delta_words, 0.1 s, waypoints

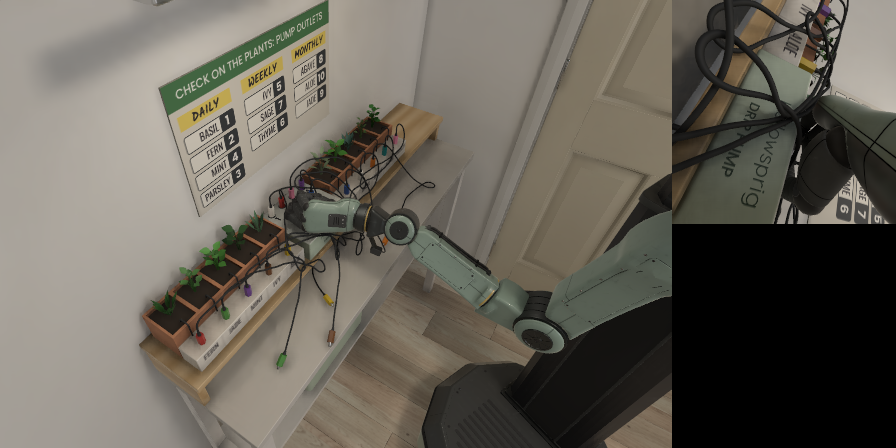R -85 712 767, -55 16 82, -83 -18 -53, 0, tips 18 42 128, 24 67 131, 8 54 75, -13 52 67. Base. Camera 884, 0 72 70, 100 0 0

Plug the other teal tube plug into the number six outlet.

R down 11 tipaway 0 open 1t507517490i504483489m500499500r500499500 B500500500
